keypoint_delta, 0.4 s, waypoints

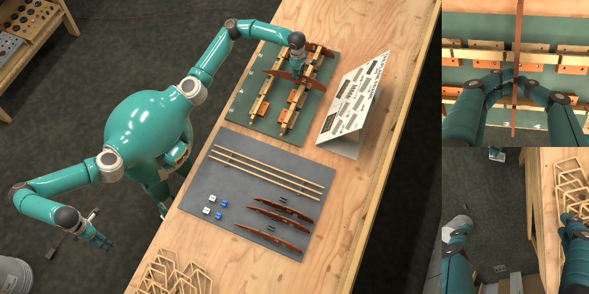R -539 1444 382, 5 100 -1, 84 -5 -54, 126, tips 0 -75 146, 12 74 147, -12 74 147. L 260 1523 1131, 12 99 0, -42 6 -90, 0, tips 0 9 144, 12 -7 146, -12 -7 146. Base. Camera 1681, -5 89 45, 100 6 0

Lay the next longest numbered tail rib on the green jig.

R500501500500499500500500500 L531513648501499502501499502t500476486i500519490m500519490 B500500500
